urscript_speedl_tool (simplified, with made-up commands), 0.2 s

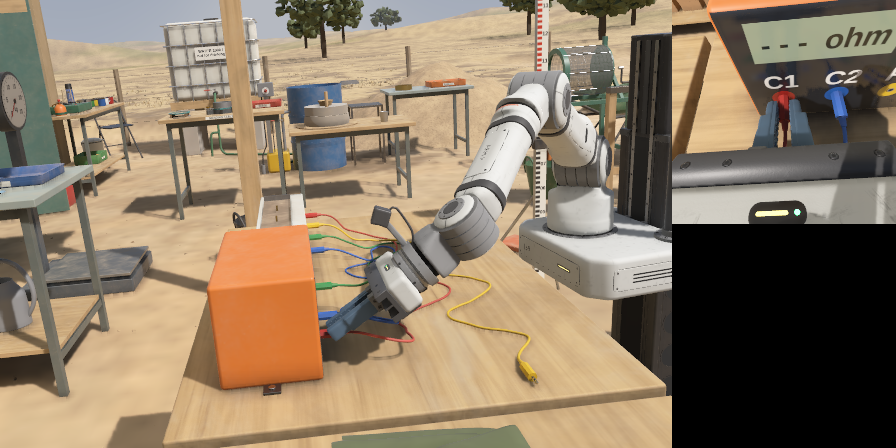R -27 373 791, -83 56 -7, -9 0 100, 12. Camera 431, -2 27 96, 100 8 0

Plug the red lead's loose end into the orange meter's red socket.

speedl(in_tool([-0.002, 0.000, -0.003, 0.00, 0.00, 0.00]), a=5)
rq_move(255)
